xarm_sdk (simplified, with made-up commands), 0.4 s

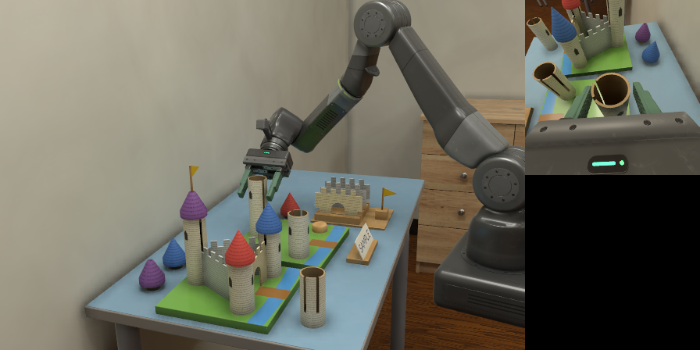R 586 169 129, -14 82 -56, 99 17 0, 64. Base. Camera -134 1216 566, 53 -79 -30, -84 -55 -3
arm.set_servo_cartesian([586.3, 169.1, 128.8, -180.0, -55.8, 99.5])
arm.set_gripper_position(491)
base.move(0.0, 0.0, 0.0)

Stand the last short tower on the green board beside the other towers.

arm.set_servo_cartesian([589.4, 150.3, 157.6, -180.1, -55.8, 99.6])
base.move(0.0, -0.2, 0.0)
